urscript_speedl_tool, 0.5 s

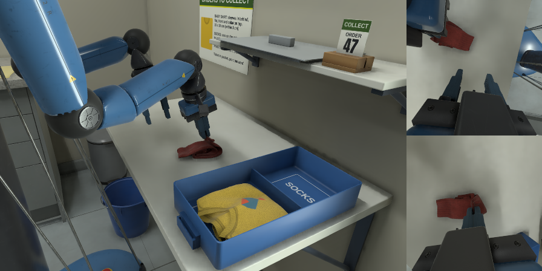R 7 368 773, 21 96 20, 87 -27 41, 4. L -136 331 804, 23 97 -11, -90 17 -39, 50. Base. Camera 1257, 1 44 90, 100 -1 0

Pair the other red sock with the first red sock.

speedl(in_tool([0.001, -0.044, 0.006, -0.08, -0.01, 0.21]), a=5) # right
rq_move(248) # right
speedl(in_tool([0.000, 0.000, 0.000, 0.00, 0.00, 0.00]), a=5) # left
rq_move(118) # left
set_base([0.000, 0.000, 0.000])
